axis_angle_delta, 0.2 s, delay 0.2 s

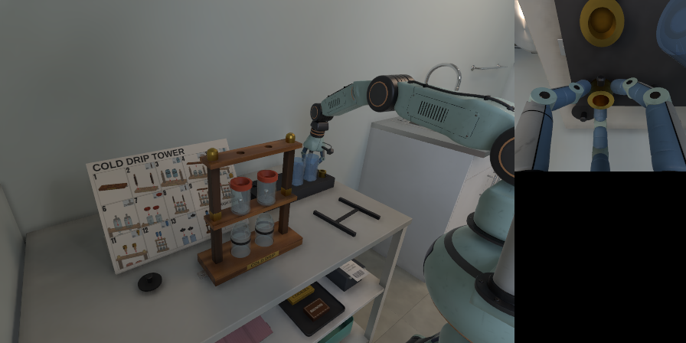R 702 -152 67, 14 0 -99, 48 87 7, 29, tips 0 -22 147, 20 12 147, -19 11 148. Base. Camera -106 705 568, 74 -52 -42, -57 -82 3

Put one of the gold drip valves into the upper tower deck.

position: 0.0 0.0 1.1; gripper: 1.1; thumb: 0.0 1.4 -0.7; index: -1.7 -0.9 -0.9; middle: 1.7 -1.0 -0.9
base: 0.0 0.0 0.0
